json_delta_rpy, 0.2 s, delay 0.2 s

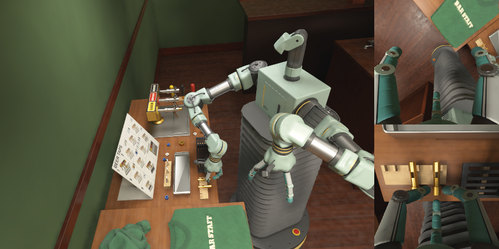R 407 -41 36, 17 -7 -98, -76 -65 -8, 29, tips 0 -23 146, 19 11 146, -19 11 146. L 334 360 450, 0 0 -100, 84 -54 0, 142, tips 0 82 147, 71 -41 147, -71 -41 147. Base. Camera 758 808 1204, -22 -73 -65, -93 35 -8

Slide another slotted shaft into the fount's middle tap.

{"right": {"position": {"x": 0.4, "y": 0.2, "z": -0.2}}}
